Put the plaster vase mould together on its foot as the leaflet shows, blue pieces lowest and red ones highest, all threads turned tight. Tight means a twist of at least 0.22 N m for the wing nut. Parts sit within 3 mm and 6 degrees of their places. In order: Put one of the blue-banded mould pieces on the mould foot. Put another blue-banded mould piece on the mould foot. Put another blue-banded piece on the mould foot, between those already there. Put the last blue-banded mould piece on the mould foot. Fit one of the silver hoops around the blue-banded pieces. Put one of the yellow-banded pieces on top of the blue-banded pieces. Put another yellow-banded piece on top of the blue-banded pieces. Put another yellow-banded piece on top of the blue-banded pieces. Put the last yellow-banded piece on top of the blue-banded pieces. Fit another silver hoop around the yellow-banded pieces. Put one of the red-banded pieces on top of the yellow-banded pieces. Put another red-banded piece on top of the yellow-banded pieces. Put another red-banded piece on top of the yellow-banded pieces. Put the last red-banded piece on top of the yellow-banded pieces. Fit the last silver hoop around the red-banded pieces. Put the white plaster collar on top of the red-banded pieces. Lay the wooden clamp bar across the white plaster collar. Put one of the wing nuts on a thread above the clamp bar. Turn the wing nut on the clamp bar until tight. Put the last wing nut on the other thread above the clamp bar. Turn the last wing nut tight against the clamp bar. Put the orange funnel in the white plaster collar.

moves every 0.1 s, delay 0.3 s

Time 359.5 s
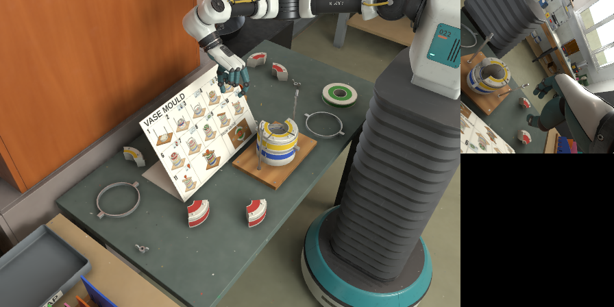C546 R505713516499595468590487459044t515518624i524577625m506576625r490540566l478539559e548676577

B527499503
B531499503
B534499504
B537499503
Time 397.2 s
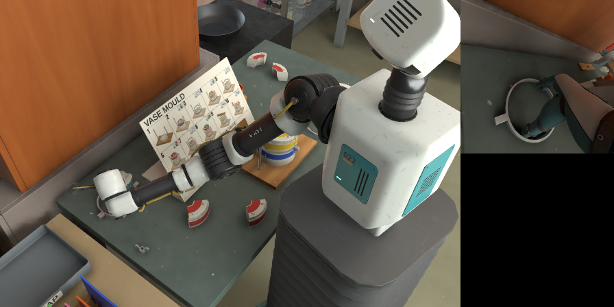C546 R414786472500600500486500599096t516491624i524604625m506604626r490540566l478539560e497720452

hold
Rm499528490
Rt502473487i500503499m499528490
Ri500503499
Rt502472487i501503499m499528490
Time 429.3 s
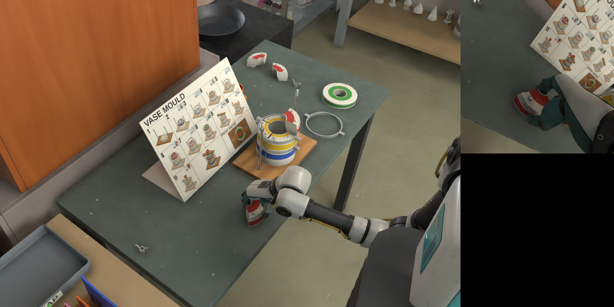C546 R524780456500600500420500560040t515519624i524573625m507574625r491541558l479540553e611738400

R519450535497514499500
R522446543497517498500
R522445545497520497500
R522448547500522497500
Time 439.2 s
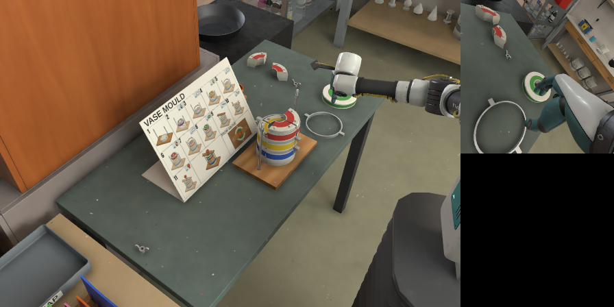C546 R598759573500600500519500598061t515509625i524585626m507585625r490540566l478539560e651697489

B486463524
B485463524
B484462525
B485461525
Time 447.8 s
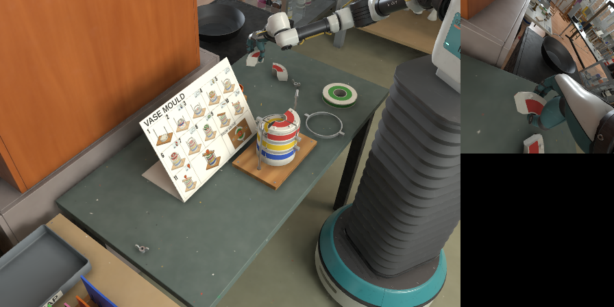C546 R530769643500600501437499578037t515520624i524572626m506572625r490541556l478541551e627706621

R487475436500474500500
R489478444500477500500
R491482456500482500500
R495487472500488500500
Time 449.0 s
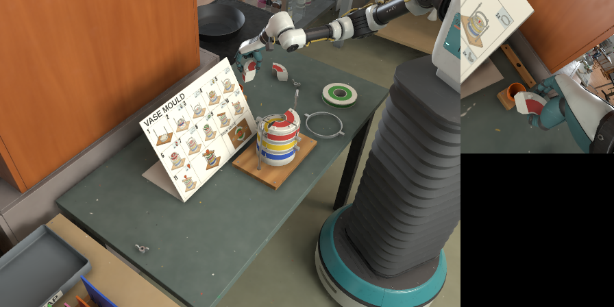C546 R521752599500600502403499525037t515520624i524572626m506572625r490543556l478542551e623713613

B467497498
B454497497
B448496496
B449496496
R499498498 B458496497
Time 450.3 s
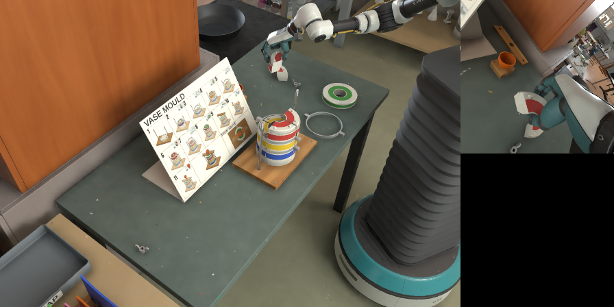C546 R546753614500600503404499527037t515520624i524572626m506572625r490543556l478542551e650713627

hold
hold
hold
hold
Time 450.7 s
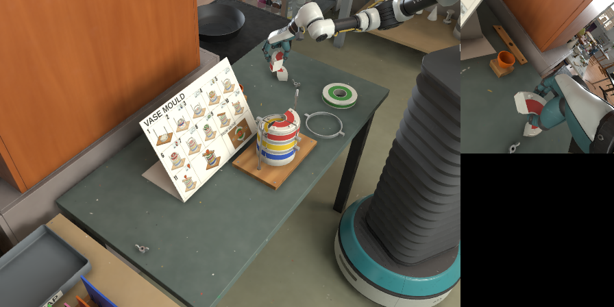C546 R548752615499600502404499526037t515520624i524572626m506572625r490543556l478542551e650713627

R500494491500499500500
R498490481500498500500
R495483465500496501500
R492478452499494501500
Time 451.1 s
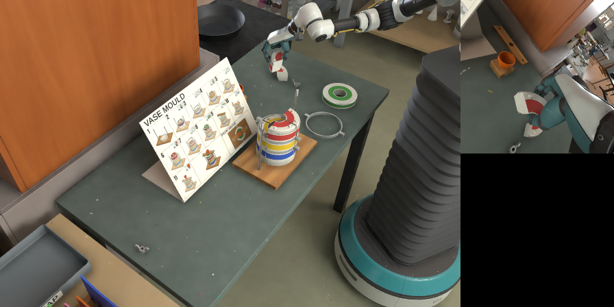C546 R548752615500600503404499526037t515520624i524572626m506572625r490543556l478542551e650713627

R490473442499492500500
R489472438500492500500
R489474436500492500500
R490477435499492501500
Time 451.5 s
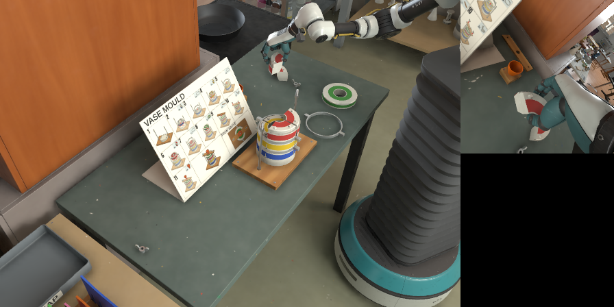C546 R545746600499600502402498520037t515520624i524572626m506572625r490543556l478542551e644720612

R490480434499492501500
R490482434499492501500
R490484434499491500500
R490486434499491500500
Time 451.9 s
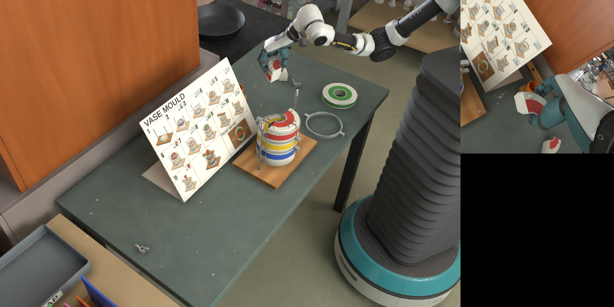C546 R541736575498600501400498509037t515520624i524572626m506572625r490543556l478542551e635724585

R490490433499491501500
R490493434499492501500
R491497439499492501500
R492501447499493501500
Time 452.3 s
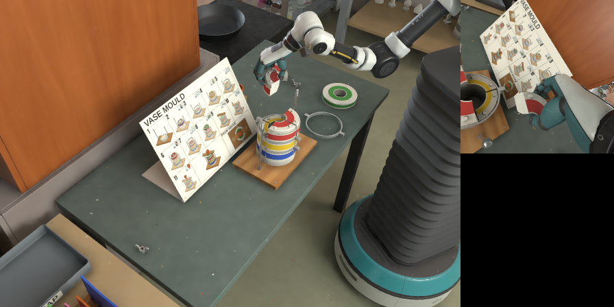C546 R536731548498600500400498497037t515520624i524572626m506572625r490543556l478542551e630719560

R495507462499495501500
R497509475499497500500
R499506489
hold
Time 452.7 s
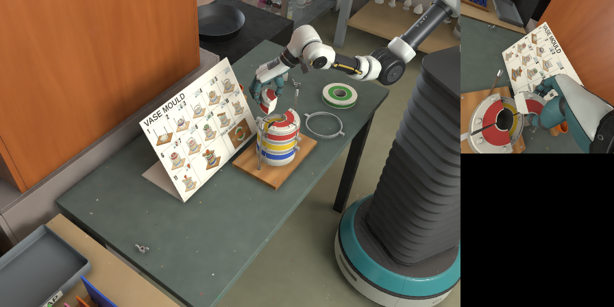C546 R532732525497600498401497487037t515520624i524572626m506572625r490543556l478542551e629713546

R502498500500500501500
hold
hold
R502503499
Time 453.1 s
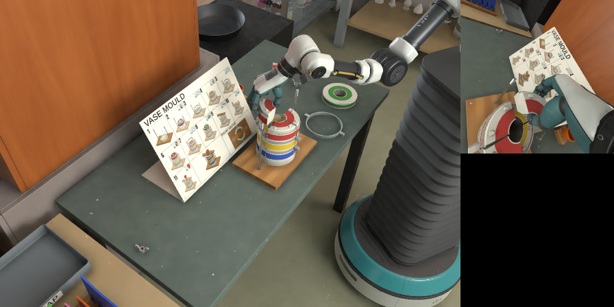C546 R531734521498600498401497485037t515520624i524572626m506572625r490543556l478542551e629712545

R503509500
R503515500
R502516500
R501517500
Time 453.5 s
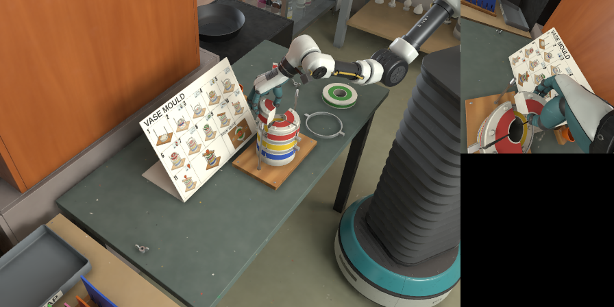C546 R531735521497600498401497485037t515520624i524572626m506572625r490543556l478542551e630713545

R502516500
R503511500
R504507500
R503504499500499500500
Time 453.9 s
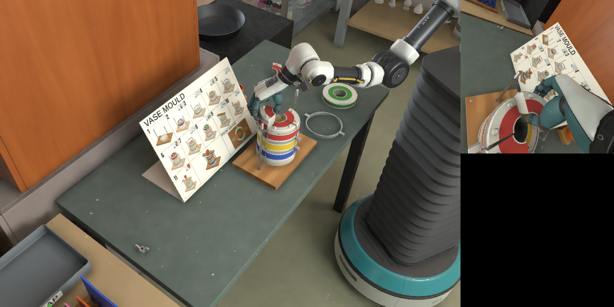C546 R531743521497600498401497485037t515520624i524572626m506572625r490543556l478542551e632715546

R503503499t501520496i498488497
R502502499
R502502500
R502502500
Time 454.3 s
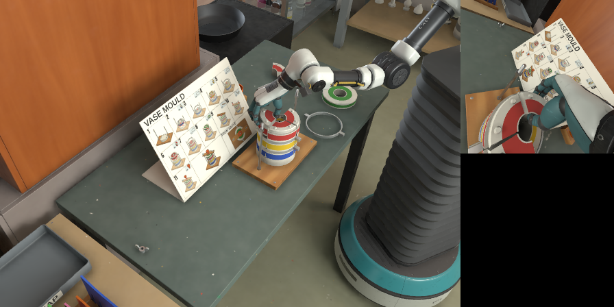C546 R532746521497600498401497485037t515520624i524572626m506572625r490543556l478542551e633716547

R502503500
R501502499
R501501499
hold
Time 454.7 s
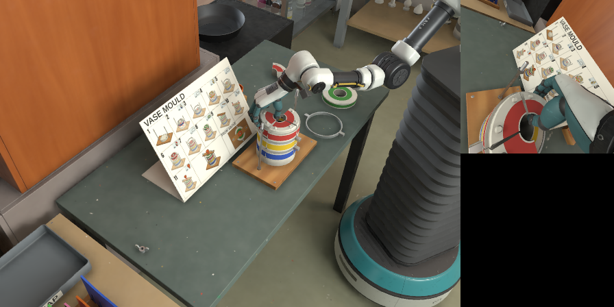C546 R532748521497600498401497484037t515519624i523572625m506572625r490543556l478542551e633717547

hold
Rt501510498i499494499m500495499
Rt500501500i500500501m500500501
Rt500498500i500502500m500502500
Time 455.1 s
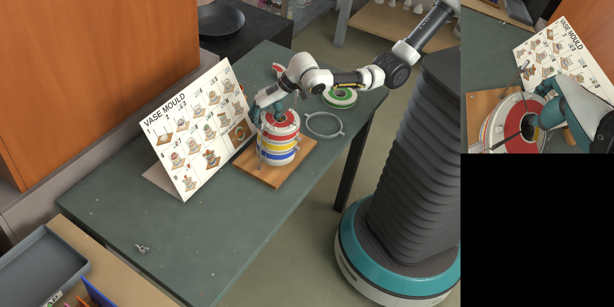C546 R532749521497600498401497484038t514519624i523572625m506572625r490543556l478542551e633717547

Rt500496500i500504500m500504500
Rt500492500i500510499m500510499r500499502l500499501
Rr500497503l500500503
Rt501496500m500506500r500499505l500499503
Ri500501500r500499503l501498506
Rr500501505
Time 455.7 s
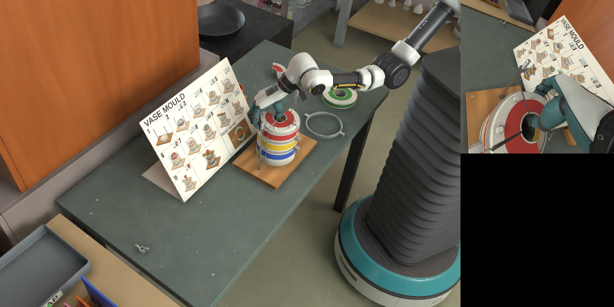C546 R532749521497600498401497484051t514513624i523579625m506579625r490542557l478541552e633717547

Rr500499505l500500503
Rr500499505l500500502
hold
hold
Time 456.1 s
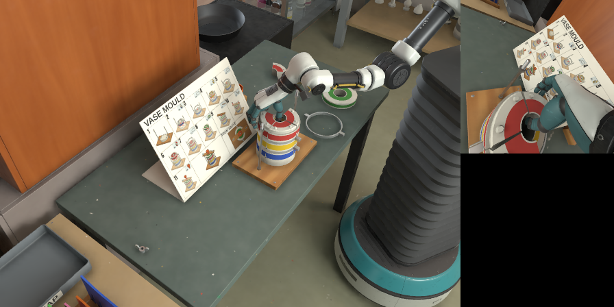C546 R532749521497600498401497484057t515511624i523582625m506583625r490541562l479539558e633717547

hold
Rl501500501
R502498500
hold
hold
R502498500
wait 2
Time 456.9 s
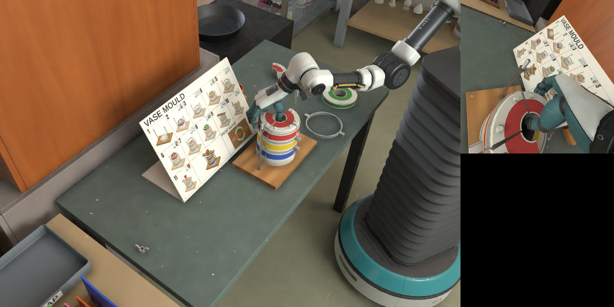C546 R533749521497600498401497484057t515511624i523582625m506583625r490540566l479539560e633717547

R501489499
R501479500t500497500i500504500m500504500
R501471500
R503473503t500497500
R504479510500499500500
R506487521500498500500
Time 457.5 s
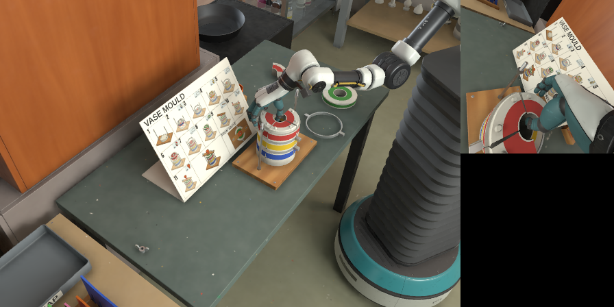C546 R532746521497600498401497484058t515510624i523583625m506583625r490540566l479539560e633716547

R507494532500496499500
R509497540500495499500
R510499545501495500500
R511501549501494500500
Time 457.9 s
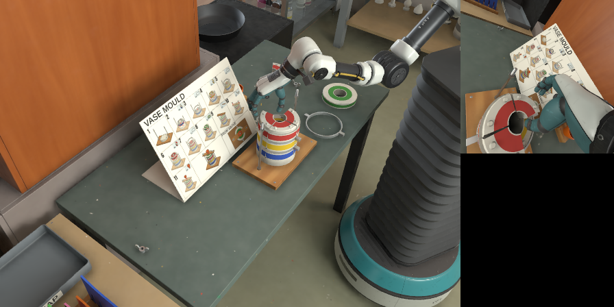C546 R534738527497600498402497482063t515508624i523586625m506586625r490540566l479539560e632718552

R513504556500493499500
R514506563500492499500
R515510566500492500500
R514511566501492500500
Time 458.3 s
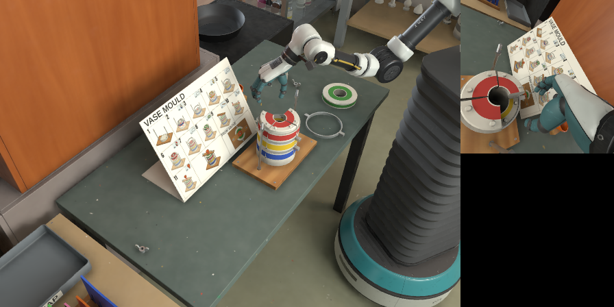C546 R537738543498600498403497476063t515508624i523586625m506586625r490540566l479539560e633722565

R514513565501492500500
R514513564500492499500
R515515563500493499500
R514516563500493500500
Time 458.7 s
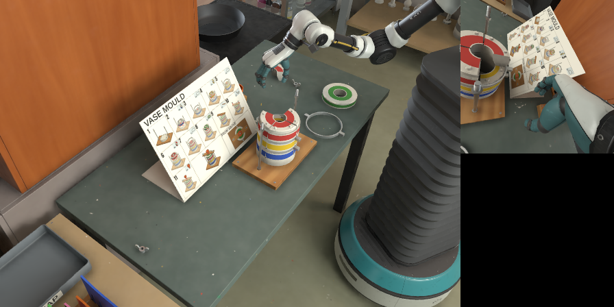C546 R543743572498600499407498464063t515508624i523586625m506586625r490540566l479539560e640721604

R514519563500492500500
R513520563500492500500
R513521560501493500500
R512522558501494500500
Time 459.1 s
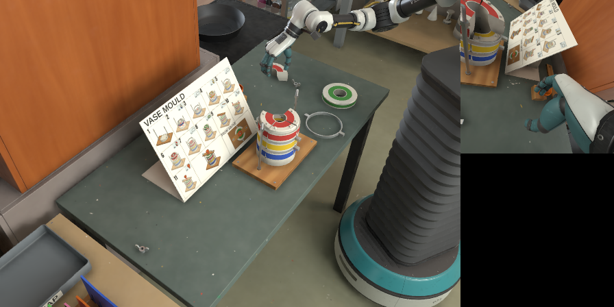C546 R548750598499600499411499454064t515508624i523586625m506586625r490540566l479539560e648705633

R511522553500494499500
R510520548500494499500
R509516539500495500500
R508511530501496500500
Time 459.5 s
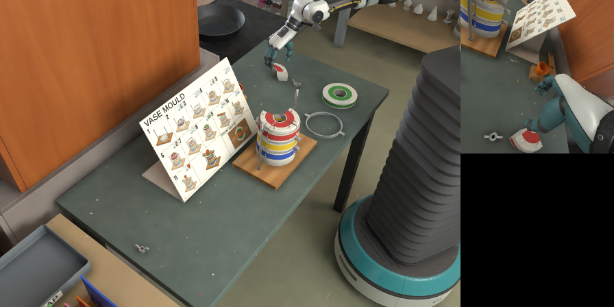C546 R553759622499600500416499446064t515508624i523586625m506586625r490540566l479539560e650692644

R505505516
R503501505
hold
R501498498500500500500
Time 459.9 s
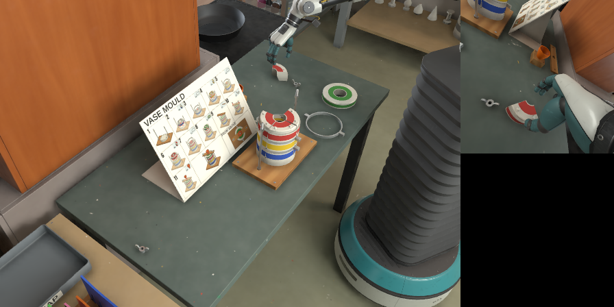C546 R556766638500600500420500440064t515508624i523586625m506586625r490540566l479539560e649691644

hold
hold
R501511499
R500523499
R500531497
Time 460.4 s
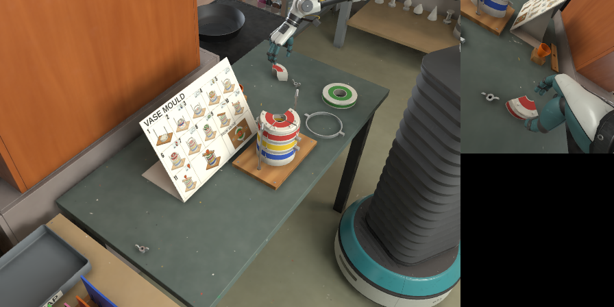C546 R556766638500600500420500440064t515508624i523586625m506586625r490540566l479539560e649691643

R500528497
R501522498
R501515499
R501507499
